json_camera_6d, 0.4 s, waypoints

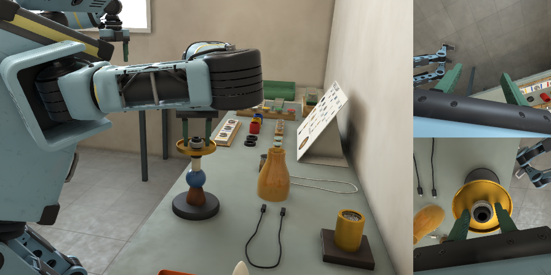R -28 11 933, -2 94 33, -100 0 -7, 48. L -374 -324 1406, -1 94 33, 76 -21 61, 74. Base. Camera 529, 2 -94 -33
{"right": {"position": [-0.028, 0.011, 0.933], "rotation": [0.071, 0.333, -0.940, -0.997, 0.003, -0.074], "gripper": 0.048}, "left": {"position": [-0.374, -0.324, 1.406], "rotation": [-0.645, -0.263, 0.717, 0.764, -0.207, 0.611], "gripper": 0.074}, "base": [0.000, 0.000, 0.000]}

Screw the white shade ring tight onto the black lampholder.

{"right": {"position": [-0.028, 0.010, 0.933], "rotation": [-0.162, 0.324, -0.932, -0.986, -0.075, 0.146], "gripper": 0.029}, "left": {"position": [-0.374, -0.325, 1.406], "rotation": [-0.645, -0.263, 0.717, 0.764, -0.207, 0.611], "gripper": 0.074}, "base": [0.000, 0.000, 0.000]}
